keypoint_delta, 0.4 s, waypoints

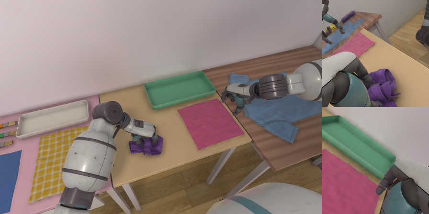R 333 672 562, -1 100 0, -39 0 92, 46, tips 21 13 153, 21 103 155, 8 54 93. L -75 727 390, 2 100 1, -99 2 -14, 9, tips 22 -43 153, 22 -91 155, 9 -54 93. Base. Camera 751, -1 77 64, 100 1 0

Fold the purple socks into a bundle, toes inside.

R500500500501500497498501505t500500500i500500500m500500500 L500504500503499500494500499t500496500i500501500m500500500 B500500500
